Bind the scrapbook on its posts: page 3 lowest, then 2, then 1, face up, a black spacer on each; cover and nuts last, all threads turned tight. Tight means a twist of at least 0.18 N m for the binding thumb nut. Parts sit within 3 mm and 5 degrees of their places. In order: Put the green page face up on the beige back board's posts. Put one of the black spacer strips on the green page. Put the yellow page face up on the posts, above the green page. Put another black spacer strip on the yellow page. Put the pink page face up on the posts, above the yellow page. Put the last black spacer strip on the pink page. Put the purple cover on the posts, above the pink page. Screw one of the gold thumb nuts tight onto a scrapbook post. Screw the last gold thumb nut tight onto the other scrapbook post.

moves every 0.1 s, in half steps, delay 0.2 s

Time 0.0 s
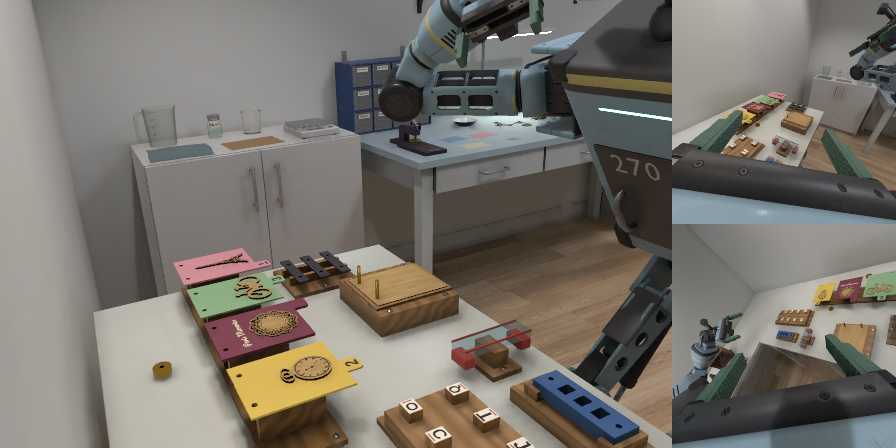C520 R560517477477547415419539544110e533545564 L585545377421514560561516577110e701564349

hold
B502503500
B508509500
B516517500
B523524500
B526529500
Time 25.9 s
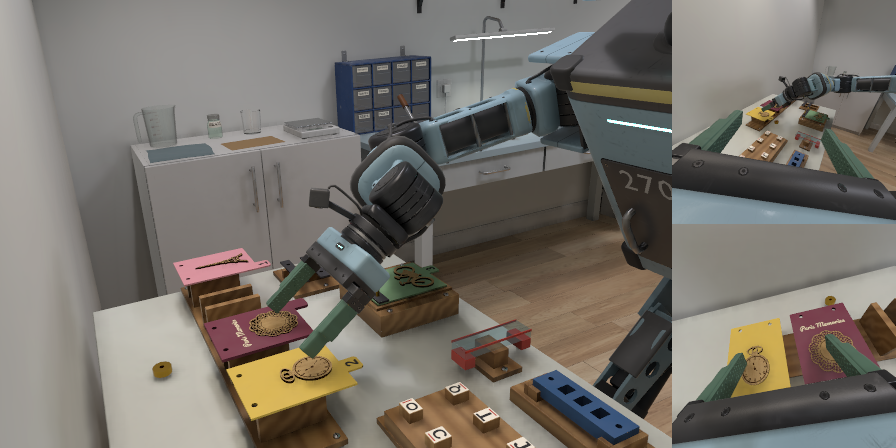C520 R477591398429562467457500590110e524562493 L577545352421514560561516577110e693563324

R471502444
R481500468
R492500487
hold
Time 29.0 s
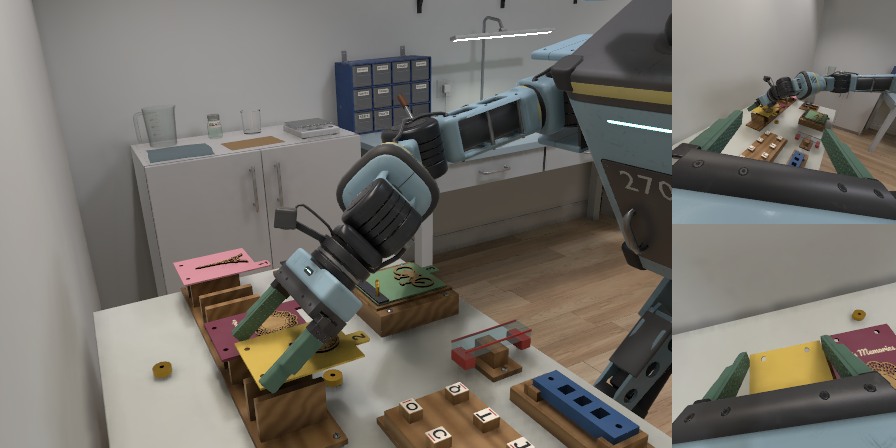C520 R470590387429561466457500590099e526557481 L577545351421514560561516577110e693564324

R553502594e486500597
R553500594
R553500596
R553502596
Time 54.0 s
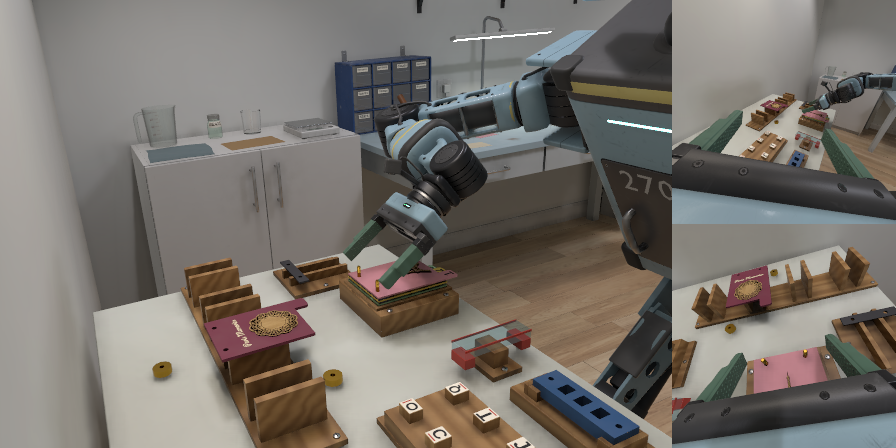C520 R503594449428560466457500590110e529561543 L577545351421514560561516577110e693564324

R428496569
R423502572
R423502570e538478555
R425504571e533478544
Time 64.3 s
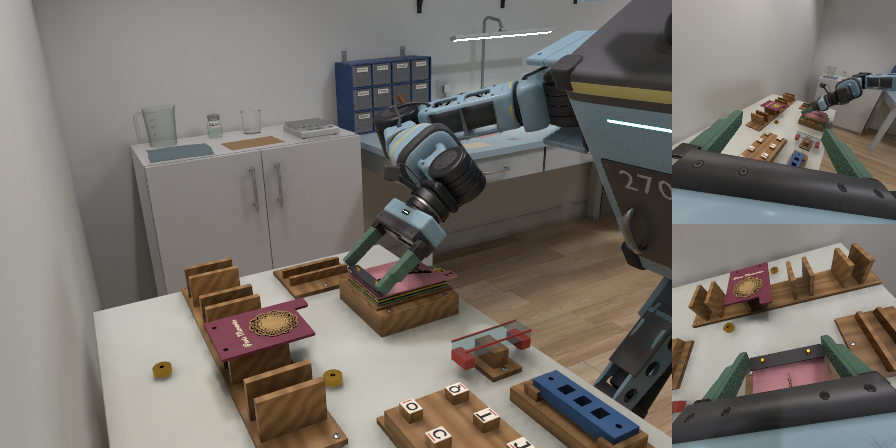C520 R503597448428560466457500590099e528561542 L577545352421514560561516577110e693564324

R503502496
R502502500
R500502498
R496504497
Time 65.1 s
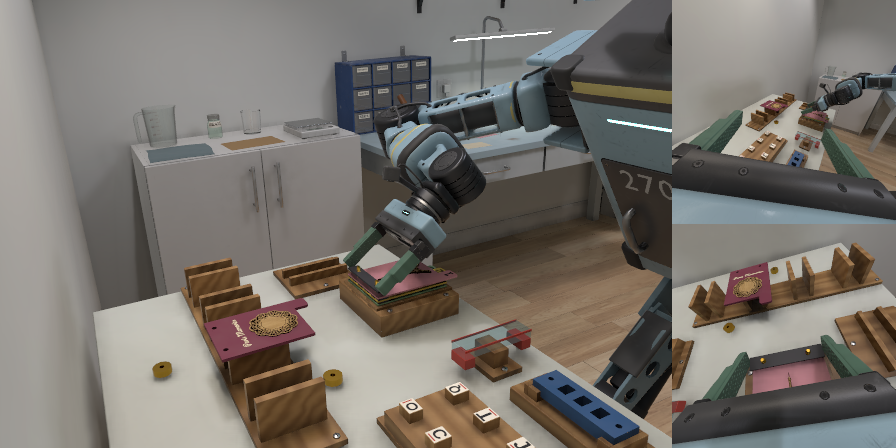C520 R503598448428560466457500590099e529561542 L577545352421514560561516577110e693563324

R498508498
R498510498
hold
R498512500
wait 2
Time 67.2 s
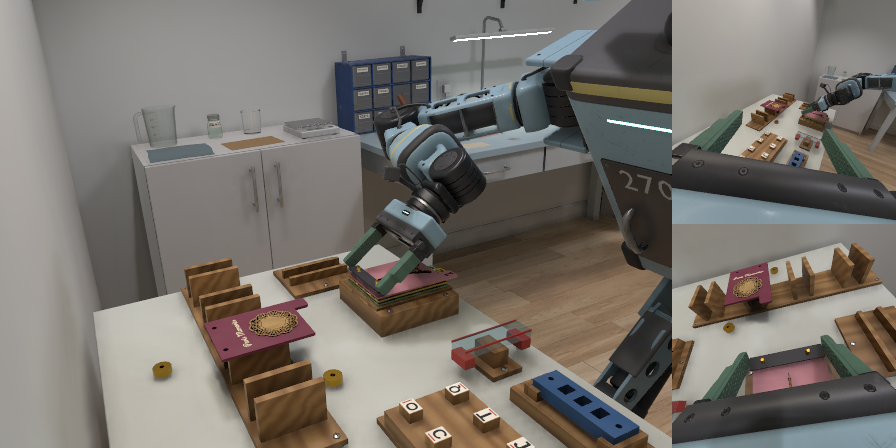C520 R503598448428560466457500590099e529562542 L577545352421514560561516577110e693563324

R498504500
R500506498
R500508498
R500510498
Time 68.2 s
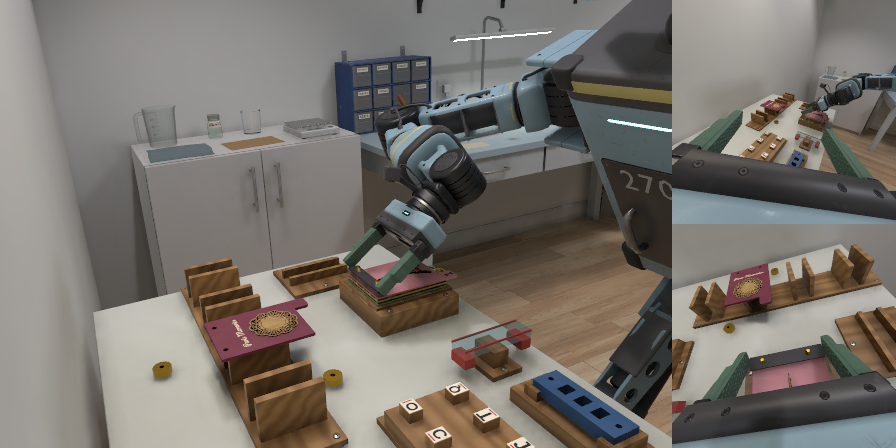C520 R503598448427559466457500590099e529562542 L577545352421514560561516577110e693564324

R500500498
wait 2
R500502500
R500504500
hold
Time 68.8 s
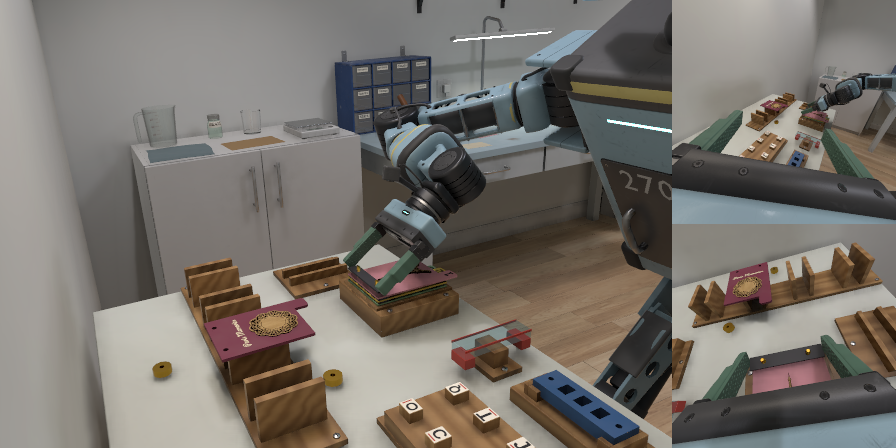C520 R503598448428560466457500590099e529562542 L577545352421514560561516577110e693564324

hold
hold
R498506500
R500506500
hold
R502506500
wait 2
R500508502
R500510500
R500512500
hold
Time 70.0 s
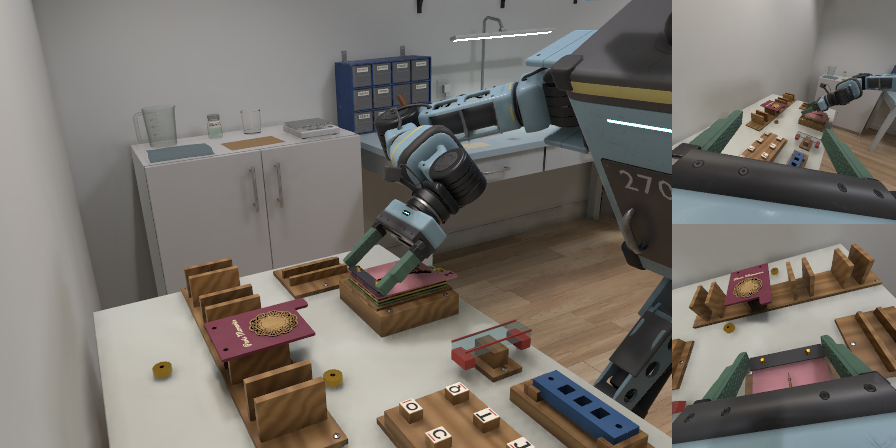C520 R503598448427559466457500590099e529562542 L577545352421514560561516577110e693563324

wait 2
R500506500
R500500500e496490499
R502498500
R502496502
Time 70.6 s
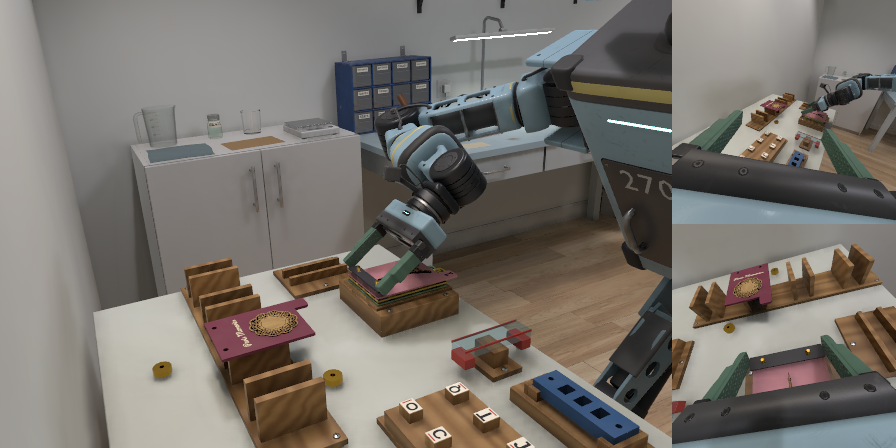C520 R503598448427559466457500590099e529562542 L577545352421514560561516577110e693564324

hold
hold
hold
hold
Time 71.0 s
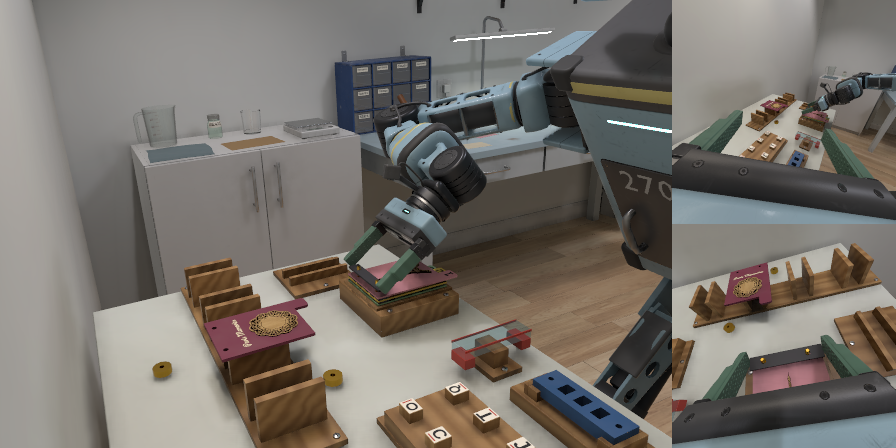C520 R503597448428560466457500590099e529561542 L577545352421514560561516577110e693564324

hold
R500502500
R500504500
hold
R498502500
R498502500
R498504500
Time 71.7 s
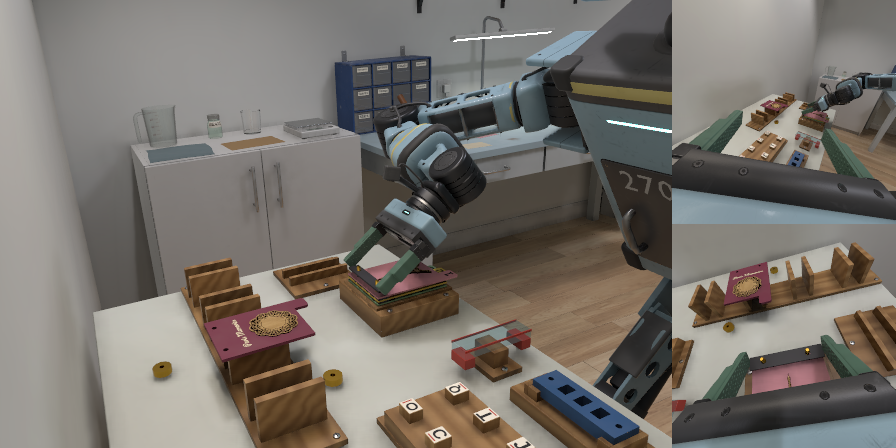C520 R503598448428560466457500590099e529561542 L577545352421514560561516577110e693564324

hold
R498502498
R500502498
R500502500
R500504500
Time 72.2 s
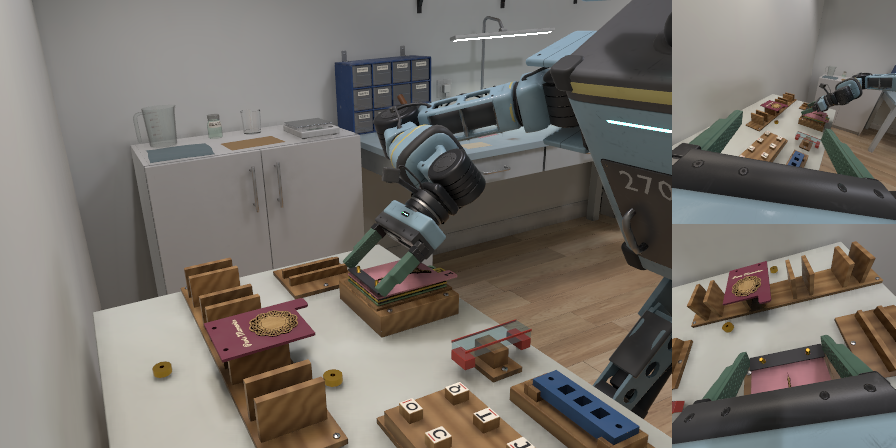C520 R503598448428560466457500590099e529561542 L577545352421514560561516577110e693564324

R500504500
R500504500
hold
hold
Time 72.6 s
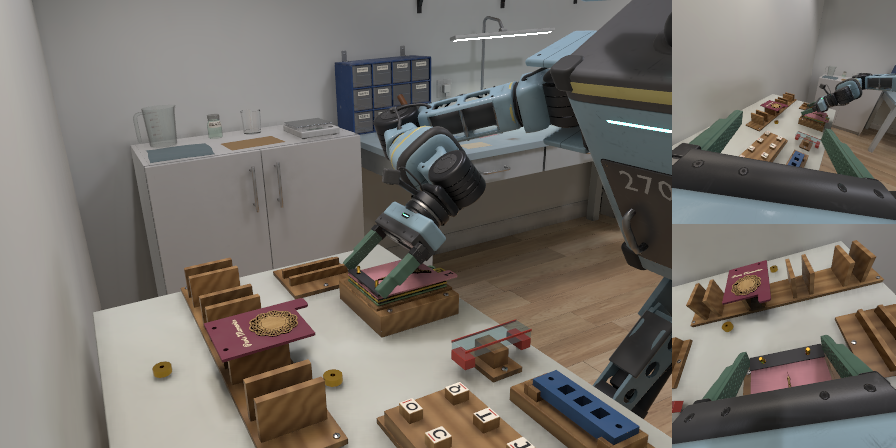C520 R503599448428560466457500590099e529562542 L577545352421514560561516577110e693564324

R500502500500500500511
hold
hold
hold
R500490500
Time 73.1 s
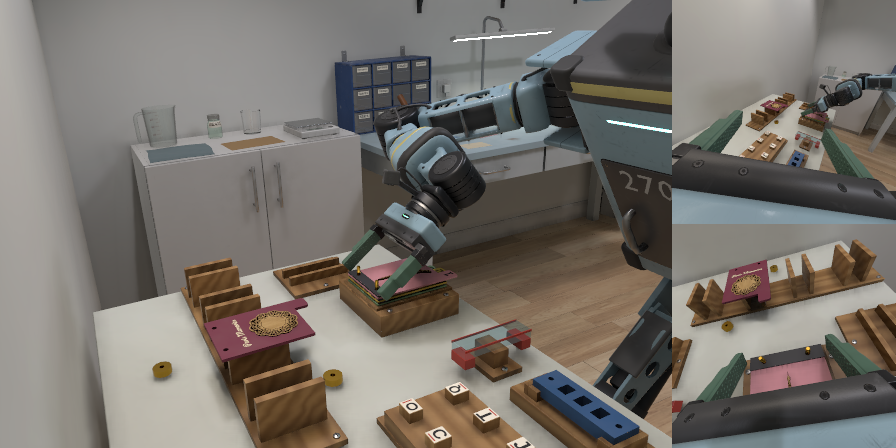C520 R503599448428560466457500590110e529562542 L577545352421514560561516577110e693564324

R500476500
R491462492
R475454480
R455462464e483476469
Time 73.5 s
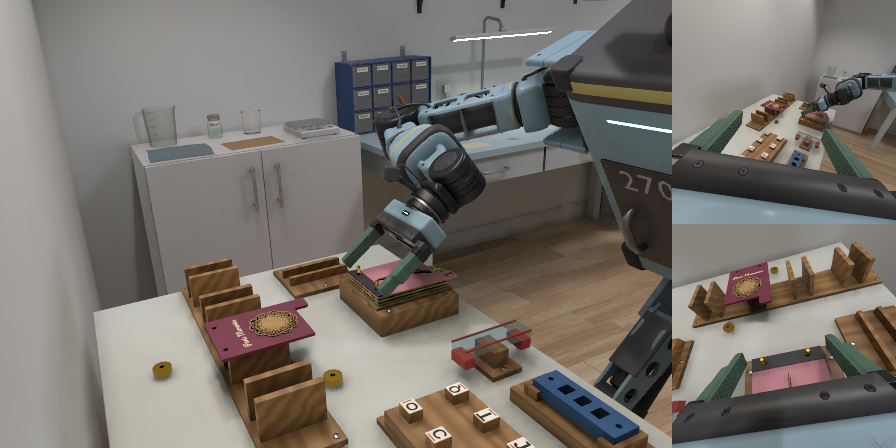C520 R503597448428560466457500590110e529561542 L577545352421514560561516577110e693564324

R436484447
R425500437
R422506434
R421504436e484496437
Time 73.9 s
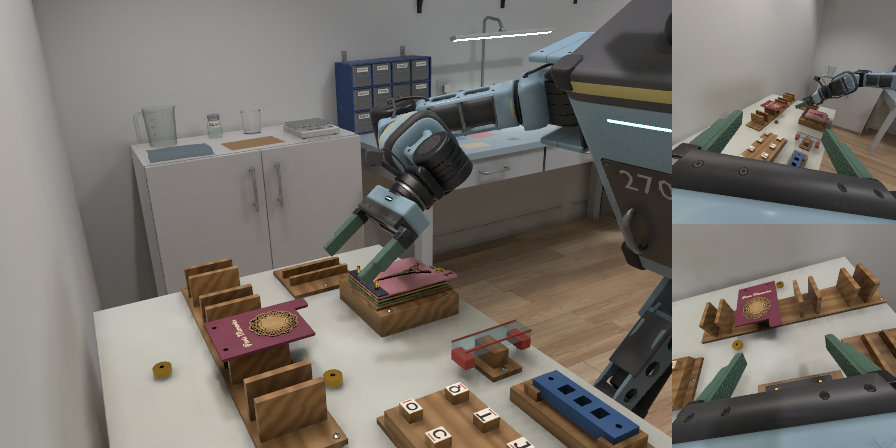C520 R494590441428560466457500590110e525557536 L577545352421514560561516577110e693563324

R421504436500498500500
R421502436
R422506434500500500500
R423504437
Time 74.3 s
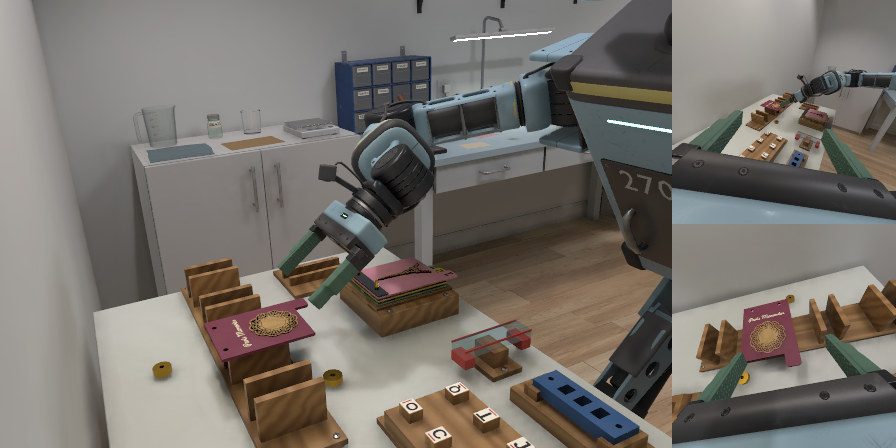C520 R477590427428560466457500590110e522557522 L577545352421514560561516577110e693564324

R429504442e498494425
R441502452e501490435
R457502465
R475502478
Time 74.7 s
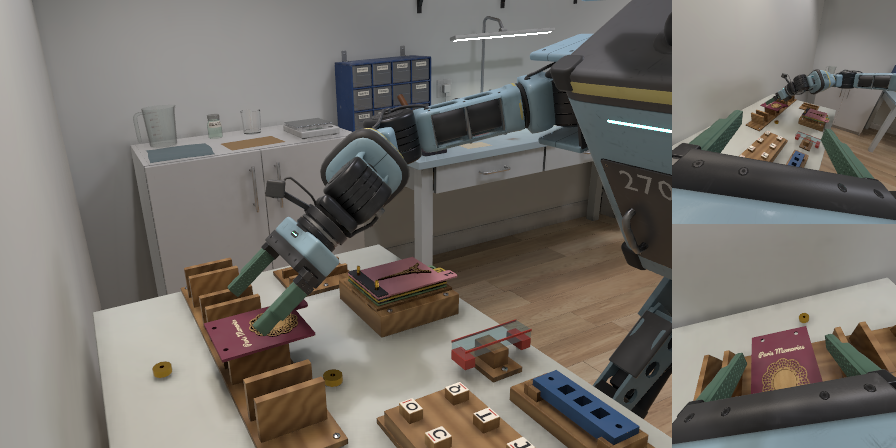C520 R461591413428560466457500590110e521557506 L577545352421514560561516577110e693564324

R489502490
hold
R500500500
hold
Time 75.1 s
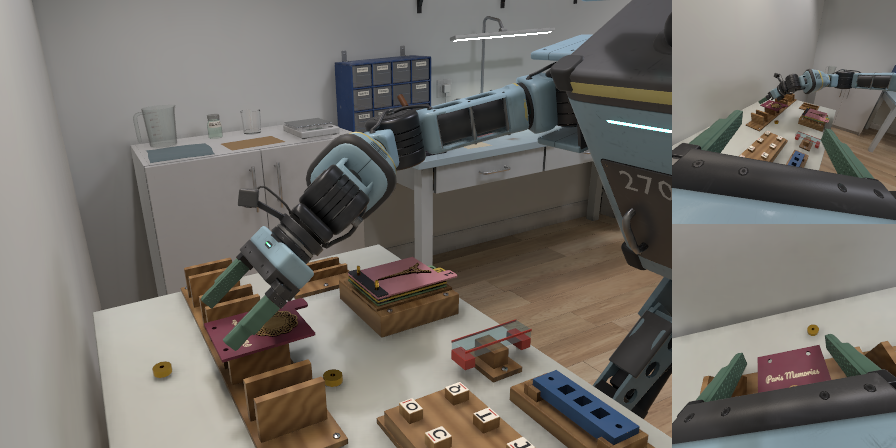C520 R455592408428560466457500590110e522556499 L577545352421514560561516577110e693564324

hold
R498512502
R496524501
R498530502
R498526502
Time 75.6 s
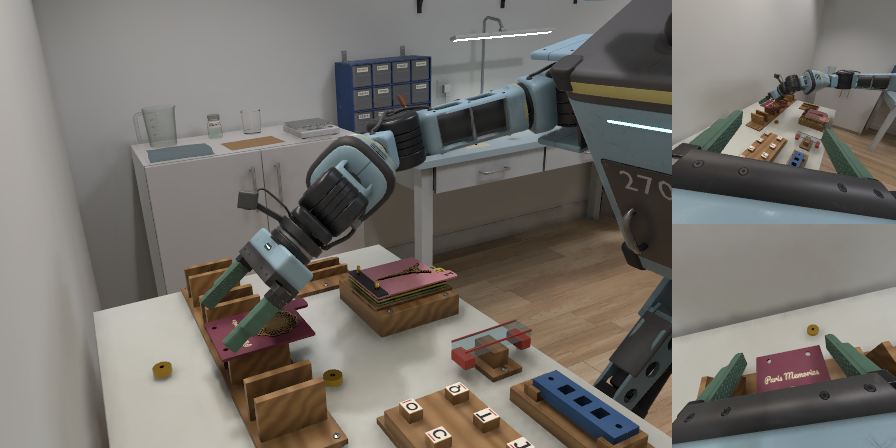C520 R455593408428560466457500590110e522557499 L577545352421514560561516577110e693564324

R500514500
hold
hold
R500500500500500500460
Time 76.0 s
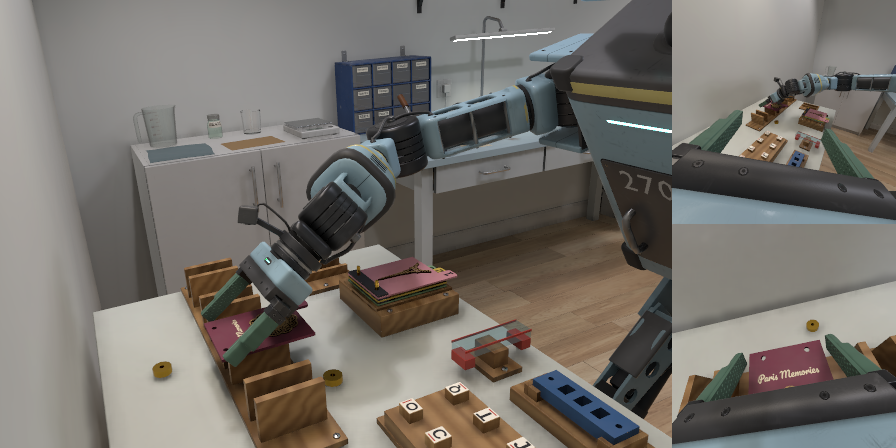C520 R454597408428560466457500590110e522559499 L577545352421514560561516577110e693564324

R500500500500500500460
R500500500500500500460
R500500500500500500460
R500500500500500500490
R500500500500500500490
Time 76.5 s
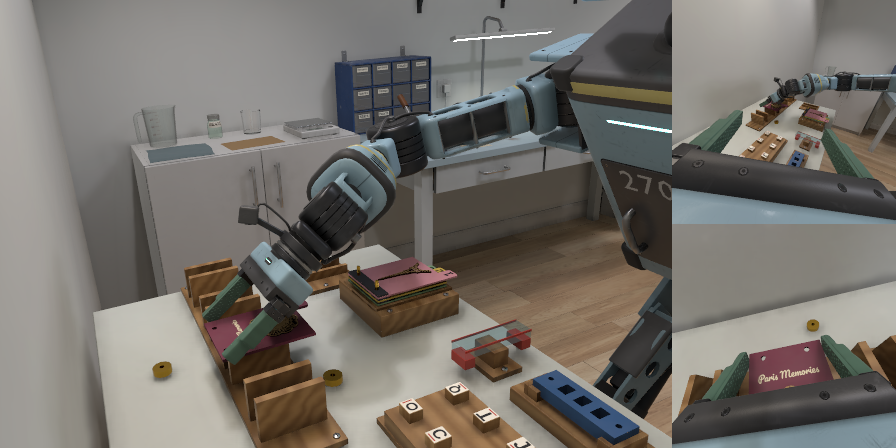C520 R454597408428560466457500590099e522559498 L577545352421514560561516577110e693564324

R500500500500500500490
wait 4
R500482500
R503466505
R525460520
R548468540
R568480556e495492576
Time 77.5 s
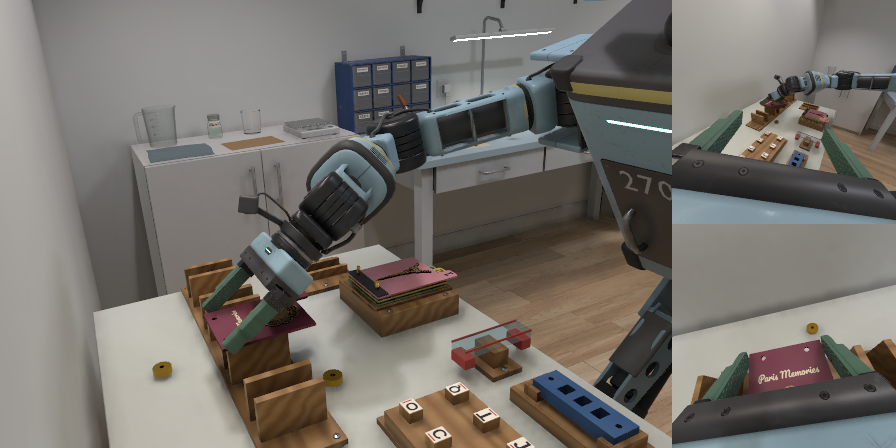C520 R455593409428560466457500590099e522558499 L577545351421514560561516577110e693564324

R579494564e501496581
R582500566e505502580
R584502569e509504579
R584502569e512502573
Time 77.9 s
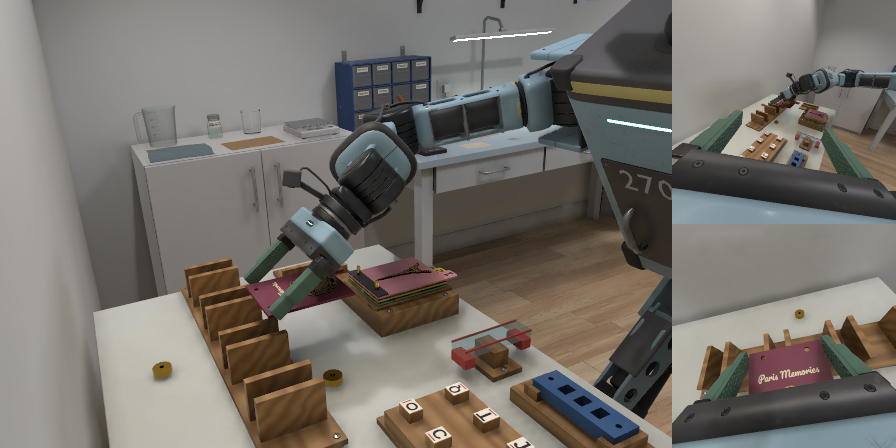C520 R470589421428560465457500590099e521556514 L577545352421514560561516577110e693564324

R584500567e514500565
R584502567e516502563
R582502566e518502562
R575502561e519502554
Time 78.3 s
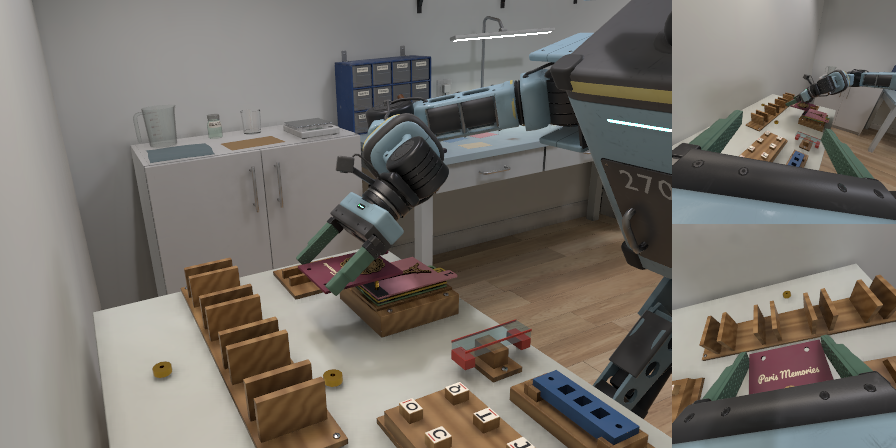C520 R488589435428560465457500590099e523557530 L577545352421514560561516577110e693563324

R566510554e519506546
R543522534e513512531
R520530515e508514515
R507522505e503508505
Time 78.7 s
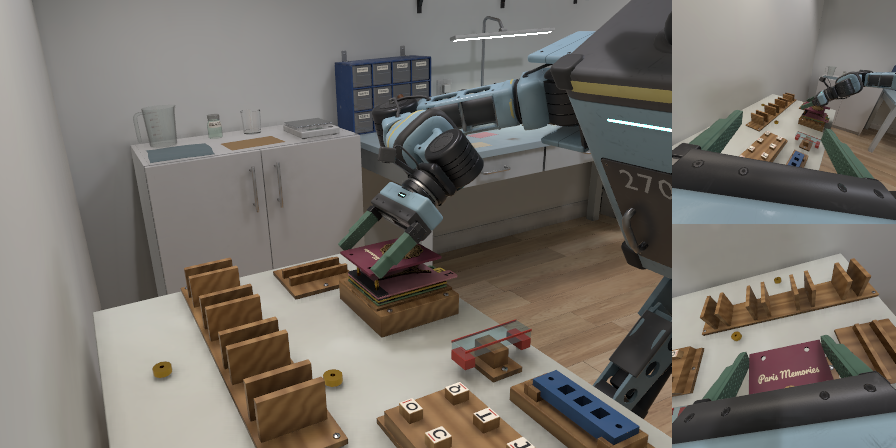C520 R503590448428560465457500590099e527557541 L577545352421514560561516577110e693563324

hold
hold
hold
hold
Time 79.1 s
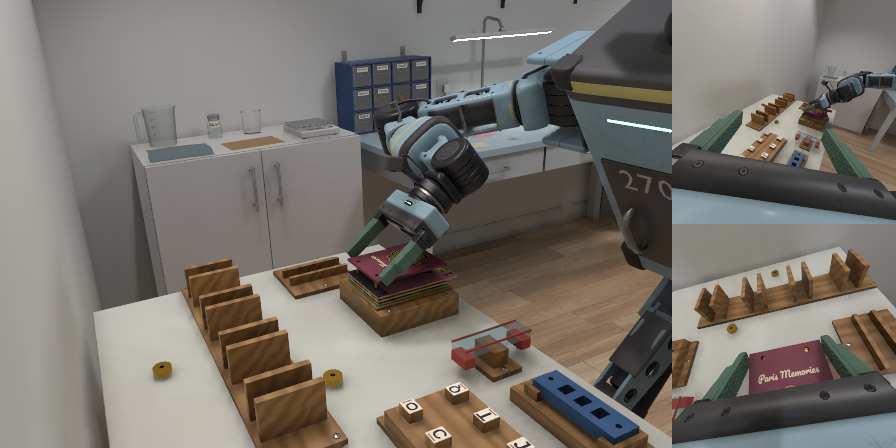C520 R505594449428560466457500590099e528559543 L577545352421514560561516577110e693563324

R498502500
R498504498
R498506500
R500506500
R500506500
R500508500
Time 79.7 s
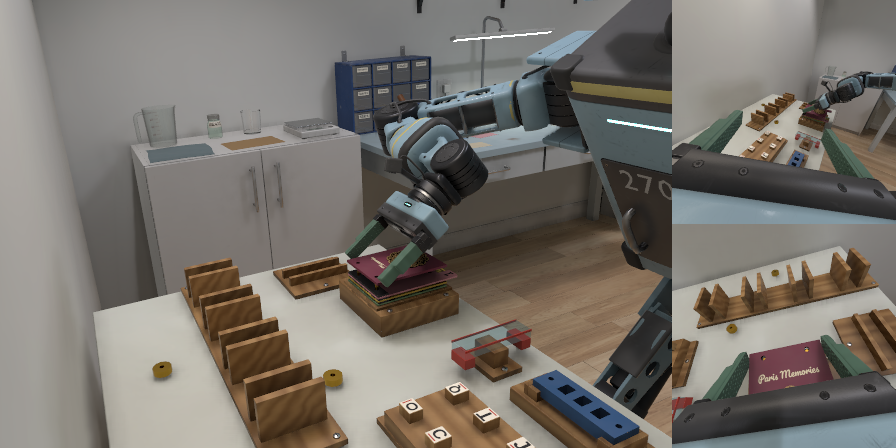C520 R504595448428560466457500590099e528560543 L577545352421514560561516577110e693563324

hold
hold
hold
R500502500
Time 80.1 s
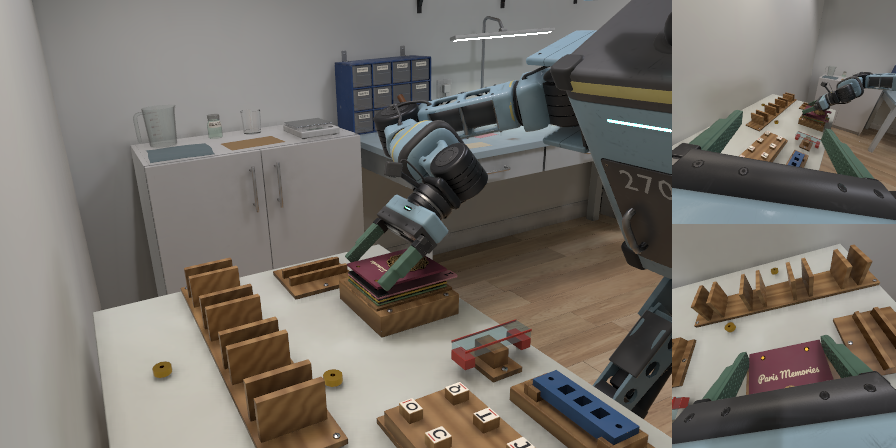C520 R504596448428560466457500590099e529560543 L577545352421514560561516577110e693563324

R498506500
R502510500
R504508501
R500506500
R496504499
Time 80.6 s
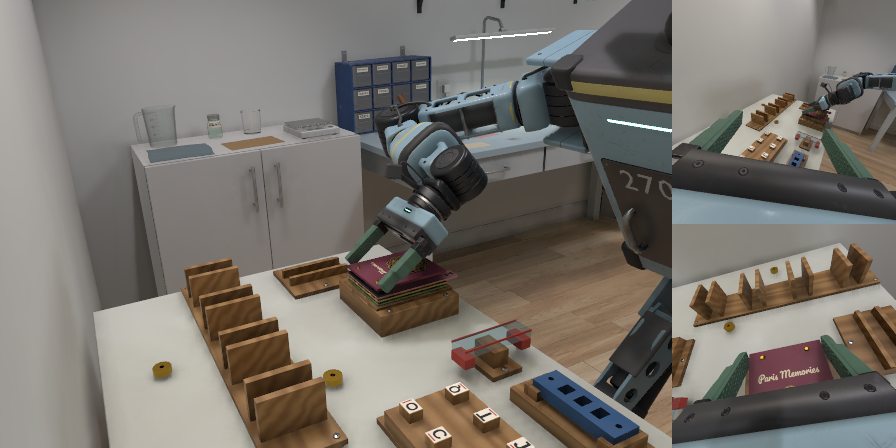C520 R504597449428560466457500590099e529561543 L577545352421514560561516577110e693563324

R498504500
R504502501
R502502500
hold
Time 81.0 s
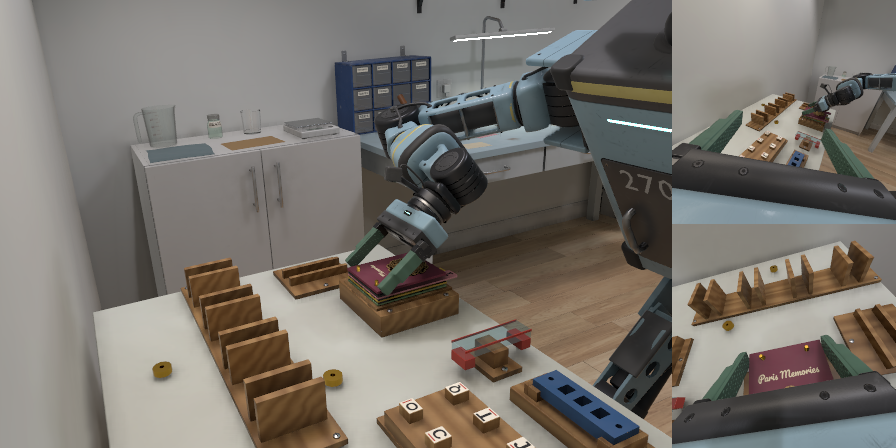C520 R504598449428560466457500590099e529561543 L577545352421514560561516577110e693563324

R498502500
hold
hold
R498502500500500500511
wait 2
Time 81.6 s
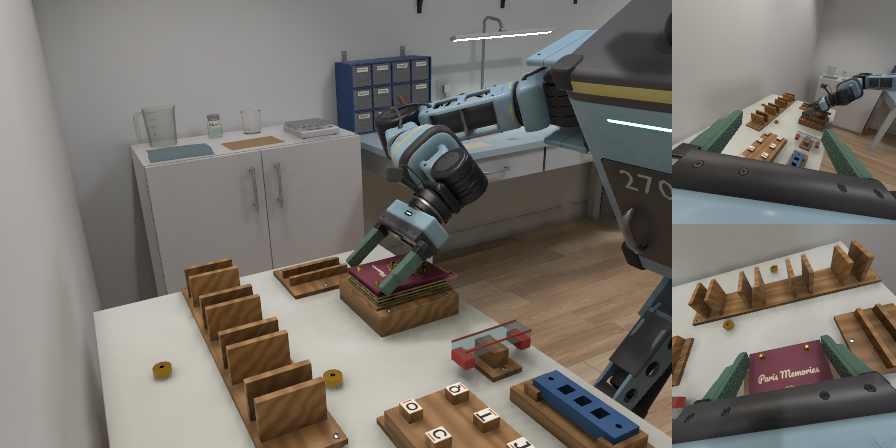C520 R504598448428560465457500590099e529562543 L577545352421514560561516577110e693563324

hold
R500490500
R500472500
R497462491503500496460
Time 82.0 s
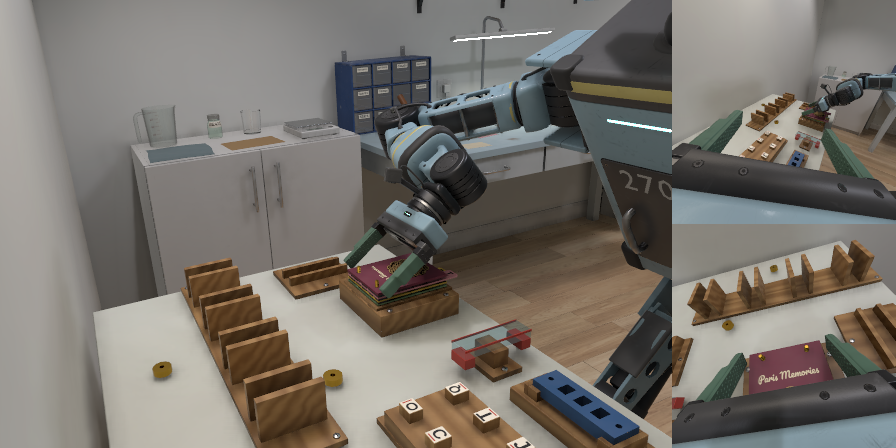C520 R504599448428560466457500590110e529562543 L577545352421514560561516577110e693563324

R491462478506500487460
R486472459517492483460
R483490446535476482460e470458434
R482502440551456486466
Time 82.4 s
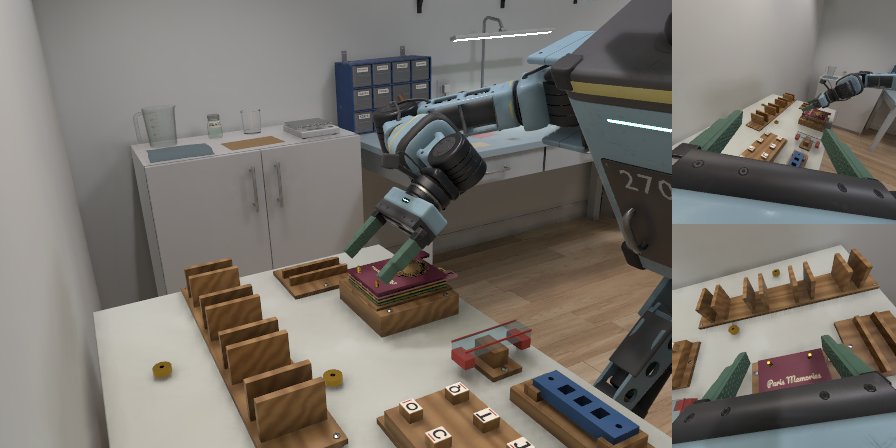C520 R503592446430564467457500590093e527558540 L577545352421514560561516577110e693563324

R482504440562436490500
R485506443564422492500e482448426
R485504445560418492500e487446429
R485504447554418491500
